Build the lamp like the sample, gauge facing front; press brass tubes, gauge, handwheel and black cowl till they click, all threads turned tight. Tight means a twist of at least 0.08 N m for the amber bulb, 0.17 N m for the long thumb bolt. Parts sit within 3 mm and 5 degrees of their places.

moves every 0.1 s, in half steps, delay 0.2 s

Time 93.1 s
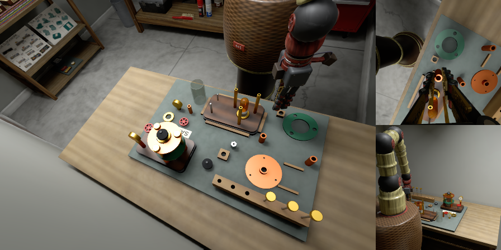C559 R554634341500600499507499400019e558478400

R472456495500462500500
R469460497500464500500
R466464497500464500500
R464466494501462502500
R460470492503462503500
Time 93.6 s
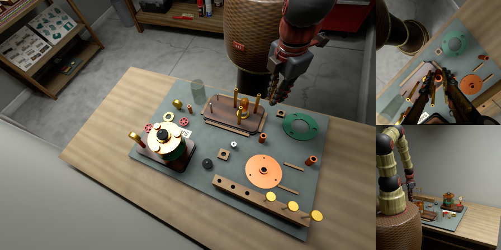C559 R547623339500600500540500408019e555472405

R458474493504464507500
R458476493505464509500
R458478493505464509500
R455478493506462508500
R455480496506464508500
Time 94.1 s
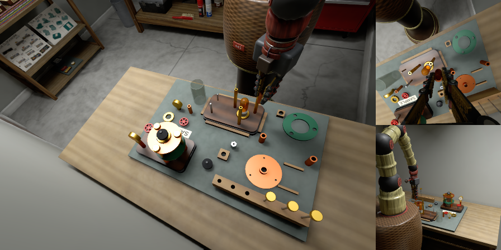C559 R536616337497600502569504428019e552469405

R455486493506468508500
R458494493506472508500
R473506496506482508500
R490514500505494509500
R500510503
